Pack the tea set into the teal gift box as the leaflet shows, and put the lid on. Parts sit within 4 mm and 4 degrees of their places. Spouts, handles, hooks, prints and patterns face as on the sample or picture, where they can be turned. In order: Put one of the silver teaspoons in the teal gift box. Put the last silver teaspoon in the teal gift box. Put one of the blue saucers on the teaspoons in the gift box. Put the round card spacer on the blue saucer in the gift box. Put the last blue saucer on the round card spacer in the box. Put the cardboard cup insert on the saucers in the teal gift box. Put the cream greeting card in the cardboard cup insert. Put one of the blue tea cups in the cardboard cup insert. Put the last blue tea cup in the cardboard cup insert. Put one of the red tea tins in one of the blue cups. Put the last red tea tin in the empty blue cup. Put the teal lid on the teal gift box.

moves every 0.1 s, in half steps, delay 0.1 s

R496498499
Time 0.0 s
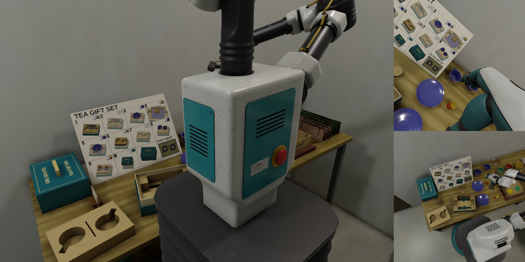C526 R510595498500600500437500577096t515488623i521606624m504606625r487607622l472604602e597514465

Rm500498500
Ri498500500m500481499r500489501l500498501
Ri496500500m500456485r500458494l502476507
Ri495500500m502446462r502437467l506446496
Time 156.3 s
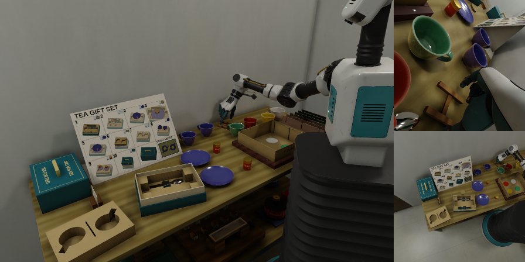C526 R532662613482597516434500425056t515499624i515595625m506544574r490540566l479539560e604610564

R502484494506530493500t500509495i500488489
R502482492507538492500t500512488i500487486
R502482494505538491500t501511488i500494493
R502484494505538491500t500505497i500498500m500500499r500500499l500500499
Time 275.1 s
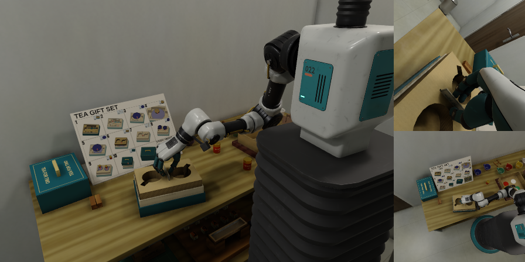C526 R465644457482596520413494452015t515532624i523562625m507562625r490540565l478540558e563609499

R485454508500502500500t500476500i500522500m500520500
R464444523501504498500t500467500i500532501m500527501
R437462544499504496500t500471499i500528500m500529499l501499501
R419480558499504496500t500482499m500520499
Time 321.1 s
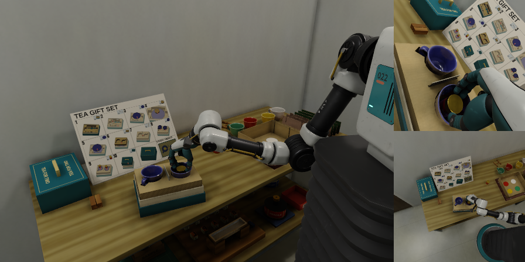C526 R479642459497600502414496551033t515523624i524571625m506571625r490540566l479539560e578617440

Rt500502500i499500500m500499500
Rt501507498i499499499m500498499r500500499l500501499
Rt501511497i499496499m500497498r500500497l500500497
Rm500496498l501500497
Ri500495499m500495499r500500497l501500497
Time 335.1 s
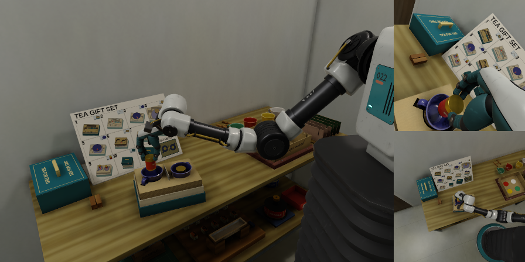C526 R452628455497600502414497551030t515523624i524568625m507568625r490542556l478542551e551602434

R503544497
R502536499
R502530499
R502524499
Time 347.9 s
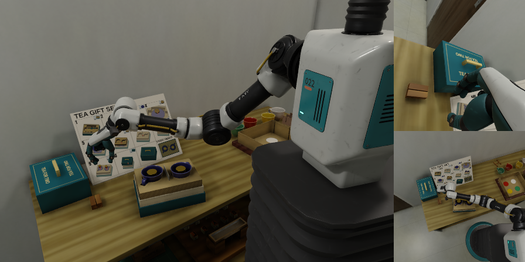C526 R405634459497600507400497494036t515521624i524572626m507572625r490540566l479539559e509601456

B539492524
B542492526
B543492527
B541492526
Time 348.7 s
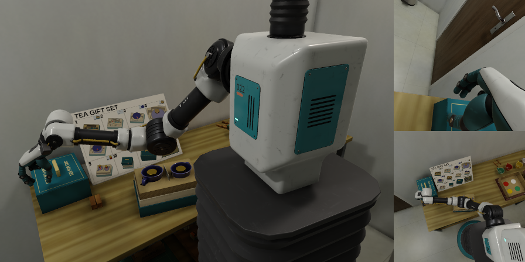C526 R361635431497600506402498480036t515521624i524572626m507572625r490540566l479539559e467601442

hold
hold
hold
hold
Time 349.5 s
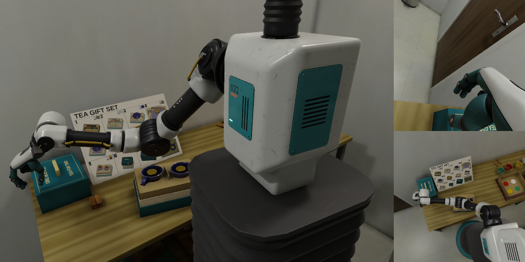C526 R358635428497600506402498479036t515521624i524572626m507572625r490540566l479539559e462601439

hold
hold
hold
R501488525502492501500
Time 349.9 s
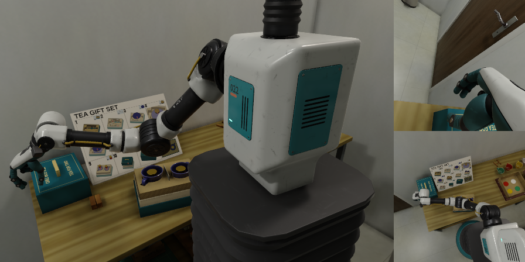C526 R358635428497600506402498479036t515521624i524572626m507572625r490540566l479539559e462601440

R499480554504484501500
R498480580504476501500
R498488593504474499500
R496492601504472499500
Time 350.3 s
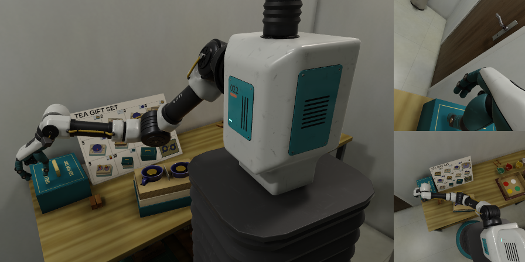C526 R358633440496600508406499467036t515521624i524572626m507572625r490540566l479539559e461597448

R496496599506472502500
R497498591505474504500
R498504579504478501500
R501510563504480501500
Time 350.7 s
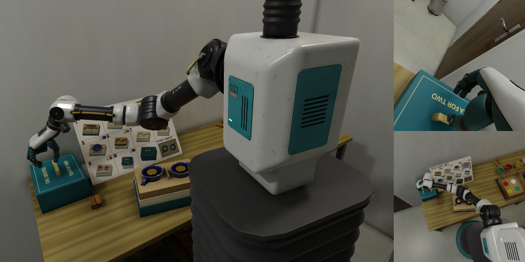C526 R356633460493599511413499450036t515521624i524572626m507572625r490540566l479539559e459588459

R501514546504484501500
R501508525
hold
hold
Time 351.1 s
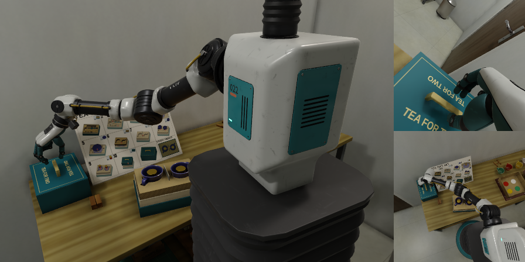C526 R356636469492599512418500443036t515521624i524572626m507572625r490540566l479539559e456583459

R505496497500500500500
hold
hold
R504512499
R504530499
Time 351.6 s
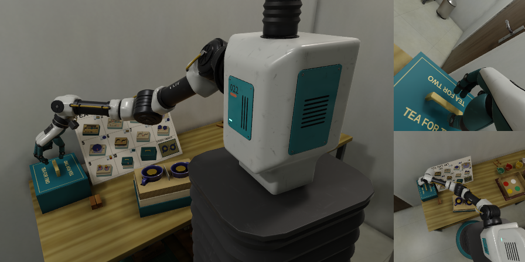C526 R356636468492599512418500442036t515521624i524572626m507572625r490540566l479539559e456583459

R505536497500498500500
R503526497
R503512497
hold
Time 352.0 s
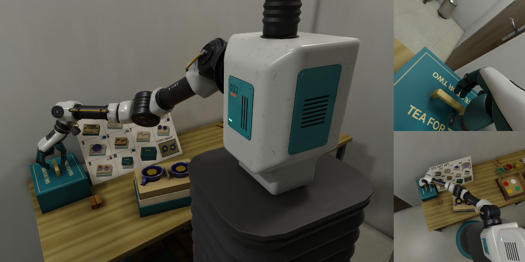C526 R356643469492599511419500442036t515521624i524572626m507572625r490540566l479539559e454584456

hold
hold
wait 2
R505494497
hold
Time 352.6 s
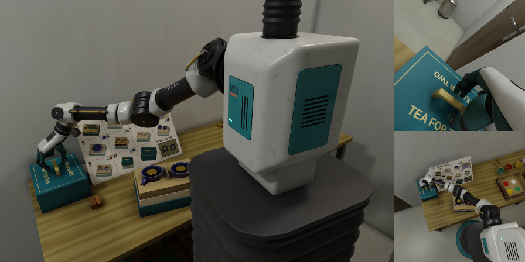C526 R356644468492599511419500442036t515521624i524572626m507572625r490540566l479539559e454584456

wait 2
Rt500505500i500494500m500495500
hold
Rt500505500i500494500m500495500
Rt500504500i500494500m500495500
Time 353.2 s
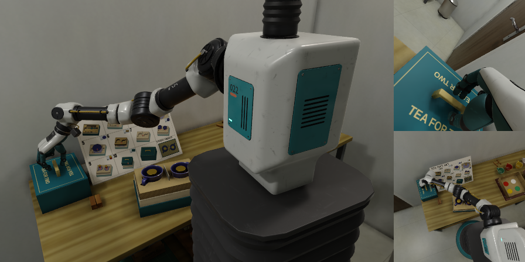C526 R356644468492599511419500442028t515525624i524568626m507569625r490540566l479539559e454584456

Rt500504500i500494500m500495500
Rt500504500i500494500m500495500
Rt500504500i500494500m500495500
Rt499504500i500494500m500495500
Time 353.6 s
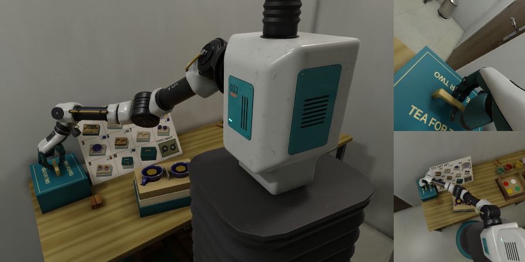C526 R356644468492599511419500442017t516530624i524561626m507563625r490540566l479539559e454584456

Rt499505500i500499500m500495500
Rt499500500m500494500
Rm500497499
Rt501509497i499493498m499496498r500500499
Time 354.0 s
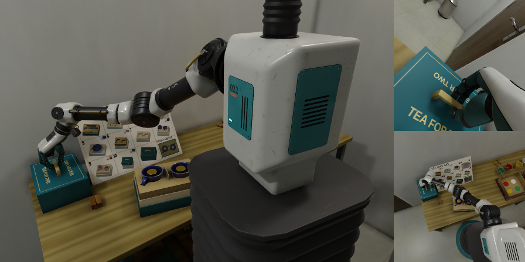C526 R356643468492599511419500442011t515532625i524558626m507558626r490540566l479539559e454584456

Rt502518494i498490497m499494496r500500497l500500497
Rt502523492i498488496m499492495
Rr500500497l501500497
Rr500500497l501501498
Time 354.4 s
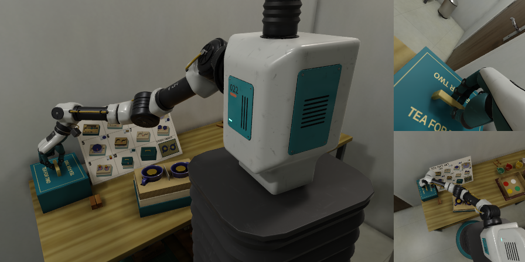C526 R356644468492599511419500442008t515533624i524556626m506556625r490540563l478539557e454584456

Rl501501498
Rr500500497l500500498
hold
R504492499r500501497l500500498
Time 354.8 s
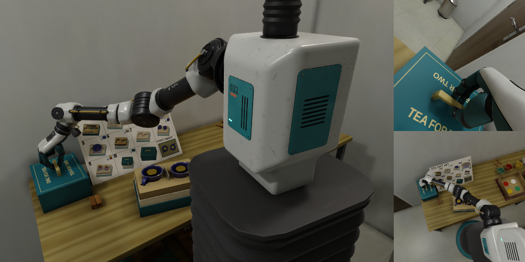C526 R356644468492599511419500442008t515533624i525556626m506557625r490540560l479540554e454584456

R504480499
R505466497499500502500
R507454496499496502500t503521493m499491496r500501498l500501498
R510450495497492503500
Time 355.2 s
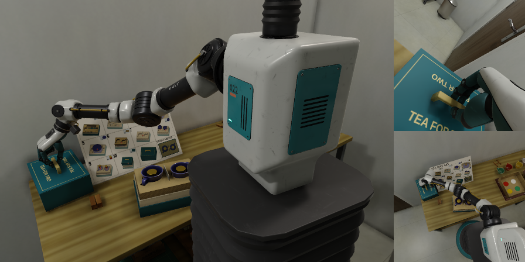C526 R356640468491599511419500442008t514534624i525556626m506557625r490541558l478540552e455584458

R519450491494482507500
R528454483491472510500r500502499l500501500
R535458479491464510500
R536460475491462510500
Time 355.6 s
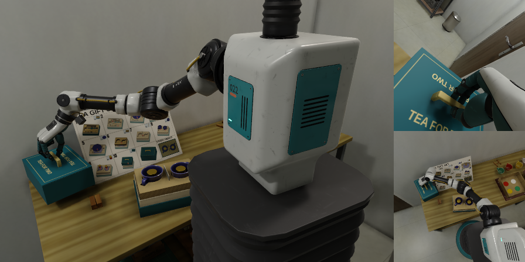C526 R359631466485599505428493431008t514534624i525556626m505557625r490542556l478542551e460582466

R539462472491462508500
R537462471492462506500
R537462471493460504500
R537462473493460502500
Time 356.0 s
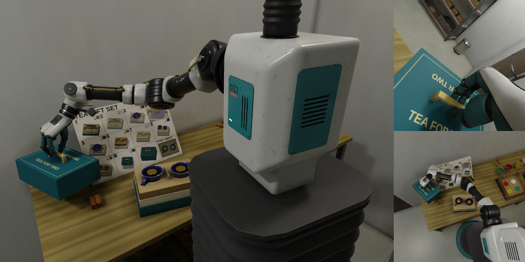C526 R366624460480598496450486415008t514534624i525556626m505557625r490543556l478542551e464576474

R539462472496460501500
R538462469498462501500i497488495
R538464469500462500500
R537464471502462499500
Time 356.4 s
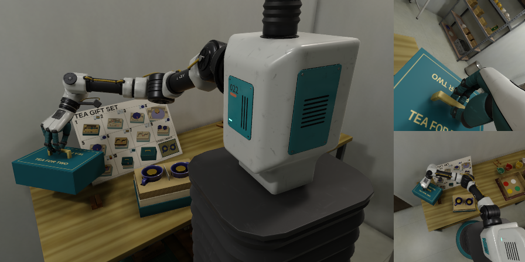C526 R373618454481598488475483405008t514534624i525556626m505557625r490543556l478542551e465572477

R537464471504462499500
R538464469506462500500
R538464469508462500500
R538466469510462501500
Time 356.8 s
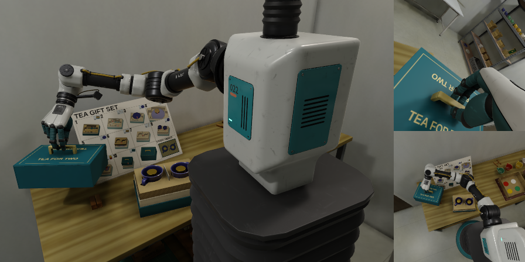C526 R380611448485598487502487401008t514534624i525556626m505557625r490543556l478542551e463571477

R539470467512462501500
R537470467513464504500t505521492
R539476467513464504500
R536482471513468504500
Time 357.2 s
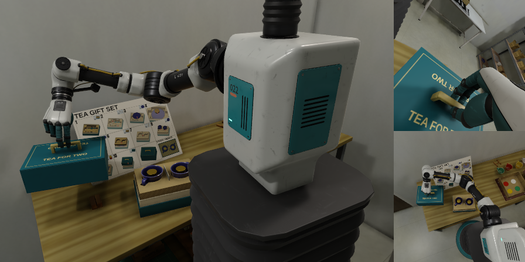C526 R387606442486599492528496404008t515534624i525556626m505557625r490543556l478542551e462571475

R525490480510478503500
hold
hold
hold
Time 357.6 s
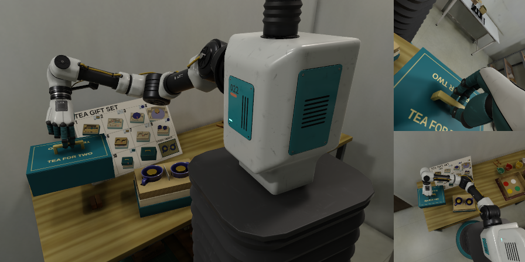C526 R391605439485599496540502409008t515534624i525556626m505557625r490543556l478542551e462572474

hold
hold
R501496496
hold
hold
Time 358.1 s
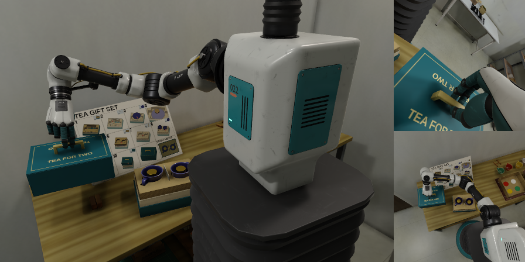C526 R391605439485599495540502408008t515534624i525556626m505557625r490543556l478542551e461572474

Rt503520493i496487495m500491496
hold
hold
B497501499
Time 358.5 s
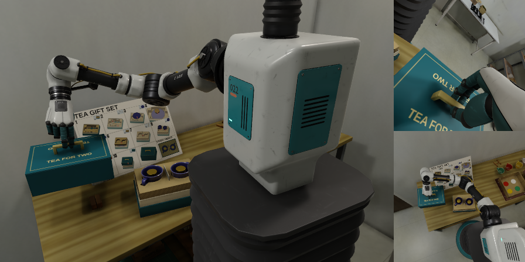C526 R391605439485599495540502408008t515534624i523556626m506557625r490543556l478542551e461573474

B489505496
B477510491
B465514486
B455518482
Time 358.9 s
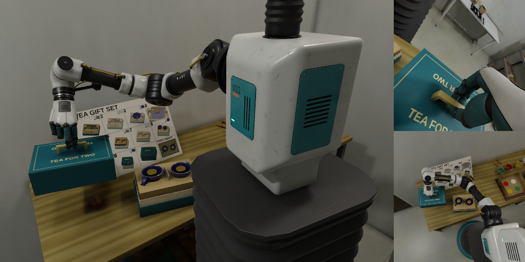C526 R395606441486599495539501408008t515534624i523556626m506557625r490543556l478542551e468572475

R514492502 B447522479
B443524477
B442525477
B443524477
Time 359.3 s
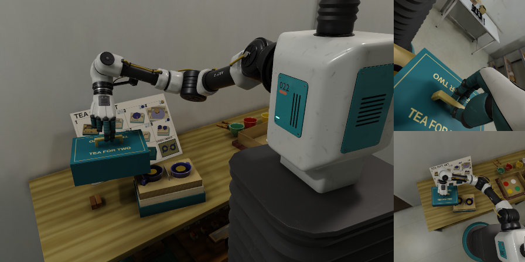C526 R425604450485599497533502406008t515534624i523556626m506557625r490543556l478542551e498572481

B446523478
B454519481
B462516484
B472511489
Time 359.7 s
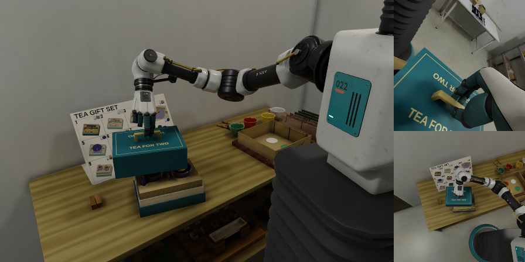C526 R455604458484599497527502404008t515534624i523556626m506557625r490543556l478542551e529573482

B484507494
hold
hold
hold
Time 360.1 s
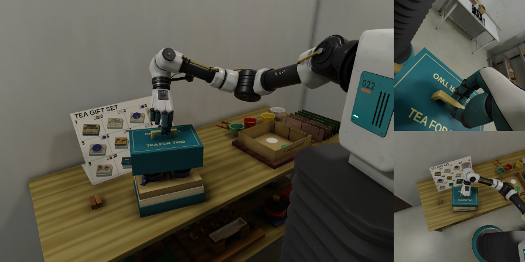C526 R466604460484599498525502403008t515534624i523556626m506557625r490543556l478542551e539573482

hold
hold
hold
hold
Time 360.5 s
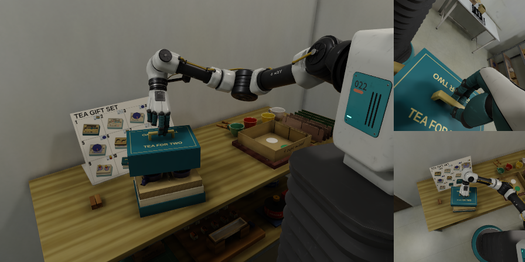C526 R464605460485599498525502403008t515534624i523556626m506557625r490543556l478542551e540573483

hold
Rt502520493
hold
R503498497
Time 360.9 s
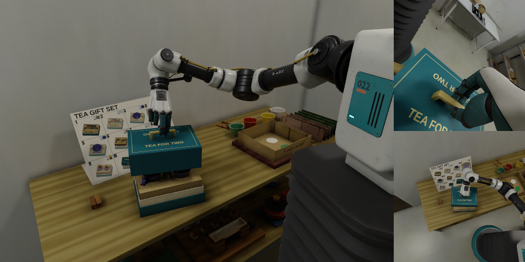C526 R465605460484599498525502403008t515534624i523556626m506557625r490543556l478542551e540573483

R507504490500496500500
R511514482502490501500
R510520478502488501500
R510520480502488501500
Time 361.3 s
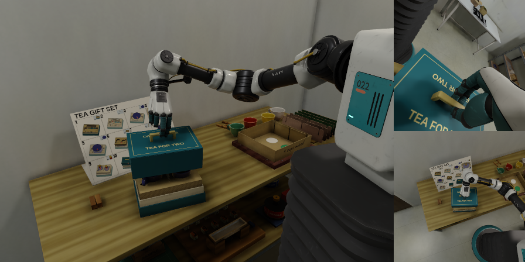C526 R465607458485599498528502404008t514534624i523556626m506557625r490543556l478542551e540574482

R506512487
hold
hold
hold
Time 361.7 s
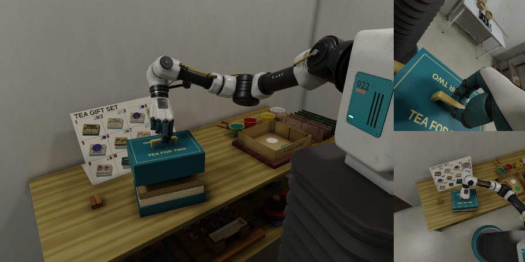C526 R466610456485599498533503406008t514533624i523556626m506557625r490543556l478542551e540577480

hold
hold
R502496499
hold
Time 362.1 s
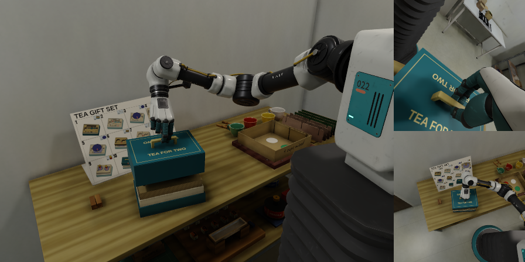C526 R466610456485599498533503406008t514533624i523556626m506557625r490543556l478542551e539577480

hold
R505508497499502502500
R505520497498506501500
R506524495498506499500
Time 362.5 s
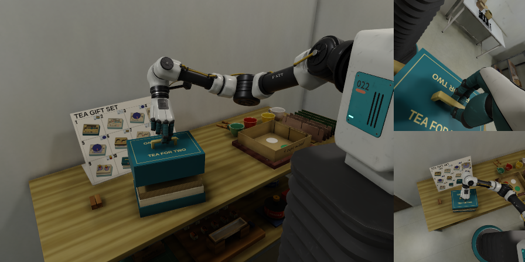C526 R467612456484599497532503405008t514533624i523556626m506557625r490543556l478542551e540577481

R505524497500504500500
R506532495
R506540495501502502500
R507534496
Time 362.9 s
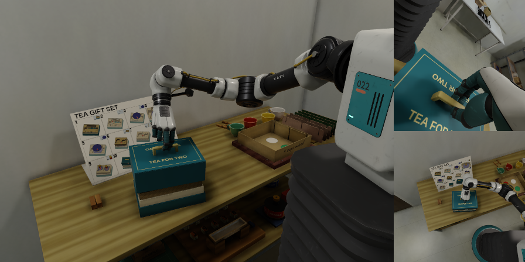C526 R467618455484599497530502405008t514533624i523556626m506557625r490543556l478542551e542579481

R510524495
R507516496
R503512497
R496508501
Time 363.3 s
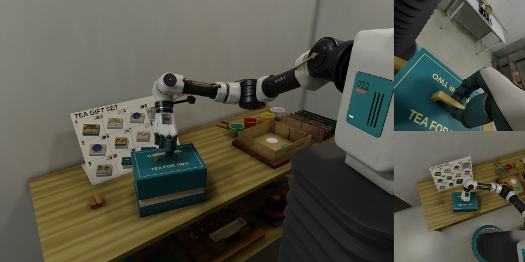C526 R468624455483599498529503404008t514533624i523556626m506557625r490543556l478542551e544581481

R491502502
R491502502498500499500
R495508503499498498500
R497514503497498495500
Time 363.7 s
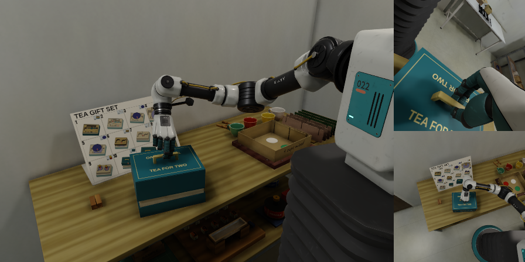C526 R467626456484599497529502404008t514533624i523556626m506557625r490543556l478542551e543583479

R498518501496500493500
R498524501
R500526500499500496500
R502524499
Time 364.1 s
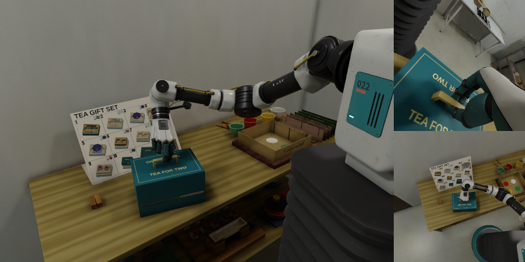C526 R466631456488599495529498404008t514533624i523556626m506557625r490543556l478542551e540585475

R502520499
hold
R502506499
hold
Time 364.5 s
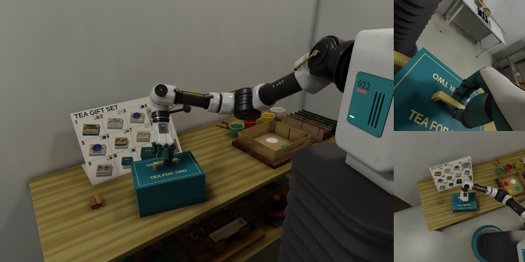C526 R466633456488599495530498405007t514533624i523555626m506557625r490543556l478542551e539587473

hold
R502502499t502510497i499494497m500496498
R502498499t500499500i500499500m500499500
Rt500498500i500502500m500502500
R501496498t500496500i500504500m500504500
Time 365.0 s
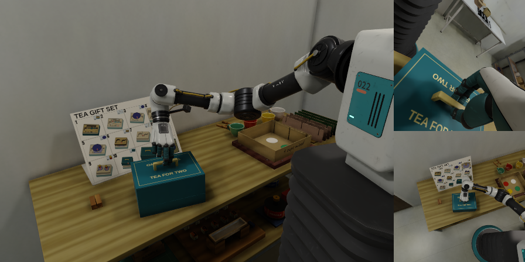C526 R466633456488599495530498405010t513532625i523556626m506557625r490543556l478542551e539587473

Rt501491500i500514500m500511500r500499502l500499501
R502494499i500513500m500511500r500496503l501498505
Rt501497500i500508500m500507500r500499505l500499503
R502494499i500501500m500502500r500499504l501499505
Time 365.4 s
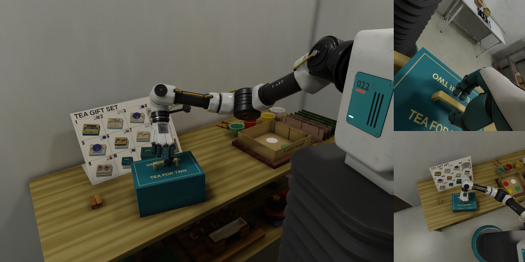C526 R466633456489599495530498405030t514523625i523569626m506568625r490540558l478540554e539587473

Rr500501505l501499504
hold
Rr500500503l500500502
R504482495l500500501
